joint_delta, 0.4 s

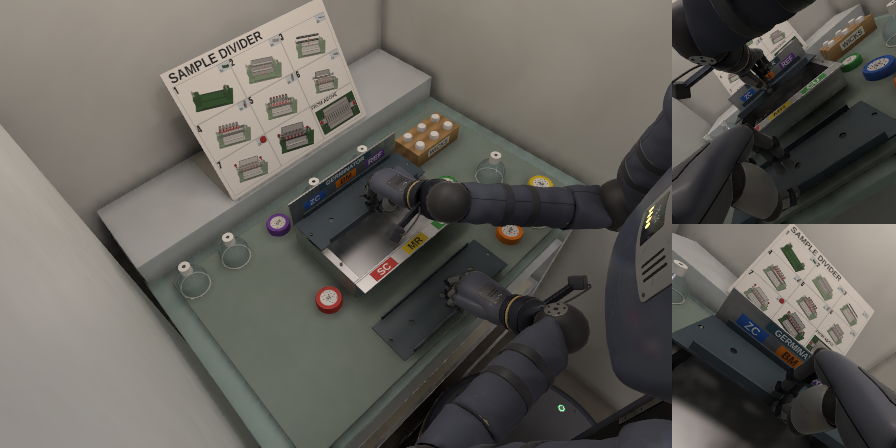R joints -3 12 -23 110 -37 -67 56, 501 -219 103, 30 -19 -94, 85 -39 35, 0, tips 15 41 124, 23 52 126, 7 52 126, -10 43 56, -21 38 54. L joints 37 11 -115 110 -25 -86 95, 274 -91 58, 26 -12 -96, -86 41 -29, 19, tips 15 -30 124, 23 -64 126, 6 -65 125, -10 -40 66, -22 -39 59. Torso joints 832. Base. Camera 294 348 836, 29 -53 -80, -91 -40 -6

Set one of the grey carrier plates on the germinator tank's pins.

R495499500485491515513500t506535480i495480491m498482489r500500500l500500500 L500500500500500500500501t500501500i500500500m500500500r500500500l500500501 B500500500
